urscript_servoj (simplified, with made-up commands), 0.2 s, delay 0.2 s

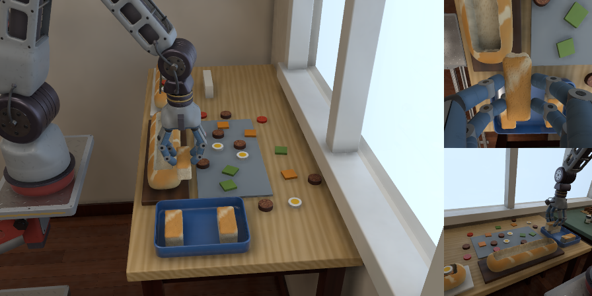R joints 10 10 132 1 38 -11, 644 -64 146, 0 1 -100, 100 0 0, 31, tips 18 -24 146, 18 24 146, -18 24 146, -18 -23 146. Torso joints 427. Base. Camera 651 -1032 779, 8 84 -54, 100 -9 0
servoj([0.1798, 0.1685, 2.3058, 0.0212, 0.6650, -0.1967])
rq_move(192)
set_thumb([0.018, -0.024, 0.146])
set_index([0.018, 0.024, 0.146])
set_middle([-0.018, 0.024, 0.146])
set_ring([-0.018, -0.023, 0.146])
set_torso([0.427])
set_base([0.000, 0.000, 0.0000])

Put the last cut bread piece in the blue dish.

servoj([0.3708, 0.2876, 2.1943, 0.0103, 0.6546, -0.3799])
rq_move(222)
set_thumb([0.018, -0.020, 0.145])
set_index([0.018, 0.018, 0.145])
set_middle([-0.018, 0.018, 0.145])
set_ring([-0.018, -0.017, 0.144])
